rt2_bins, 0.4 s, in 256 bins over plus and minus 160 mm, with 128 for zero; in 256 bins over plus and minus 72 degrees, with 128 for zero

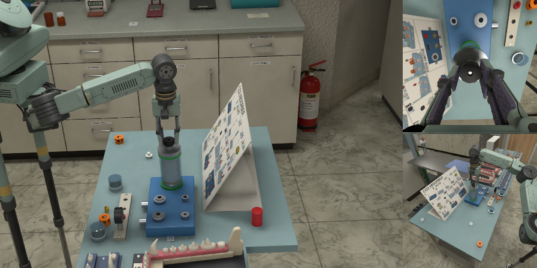R 745 -109 220, 0 0 -100, -97 -23 0, 35. Base. Camera 1232 -1505 1090, -23 83 -50, 97 24 -3

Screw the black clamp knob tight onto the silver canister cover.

0 128 128 128 128 128 94 192 128 128 128
